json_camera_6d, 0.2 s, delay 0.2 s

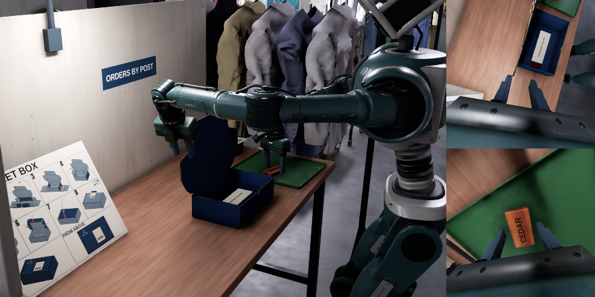R 196 73 1911, 2 94 34, -68 -24 70, 64. L -113 9 1438, 16 71 68, 92 14 -36, 36. Base. Camera 738, 1 -94 -34
{"right": {"position": [0.196, 0.073, 1.911], "rotation": [-0.737, 0.245, -0.630, -0.676, -0.238, 0.697], "gripper": 0.064}, "left": {"position": [-0.113, 0.009, 1.438], "rotation": [0.352, -0.686, 0.637, 0.922, 0.137, -0.361], "gripper": 0.036}, "base": [0.000, 0.000, 0.000]}

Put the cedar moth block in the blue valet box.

{"right": {"position": [0.196, 0.080, 1.914], "rotation": [-0.736, 0.239, -0.633, -0.677, -0.246, 0.694], "gripper": 0.040}, "left": {"position": [-0.113, 0.009, 1.438], "rotation": [0.352, -0.686, 0.637, 0.922, 0.138, -0.361], "gripper": 0.036}, "base": [0.000, 0.000, 0.000]}
